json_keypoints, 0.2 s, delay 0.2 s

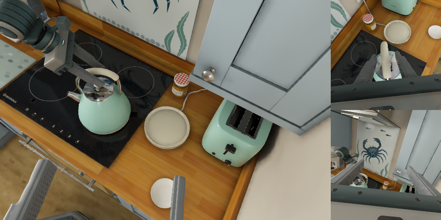R 466 82 577, 37 93 -7, 93 -36 7, 128. L 445 499 255, 58 -7 -81, -12 -99 0, 55. Camera 489 25 811, 20 47 -86, 96 -25 8
{"right": {"points": [421.2, -29.2, 585.8, 396.8, 109.0, 572.4, 534.3, 55.0, 582.1]}, "left": {"points": [376.0, 507.2, 352.0, 440.9, 461.5, 254.5, 450.1, 535.8, 254.5]}}

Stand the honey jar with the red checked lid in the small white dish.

{"right": {"points": [421.9, -27.9, 585.8, 397.5, 110.3, 572.4, 534.9, 56.3, 582.1]}, "left": {"points": [396.9, 505.6, 388.1, 462.4, 458.3, 290.6, 470.3, 538.7, 290.4]}}
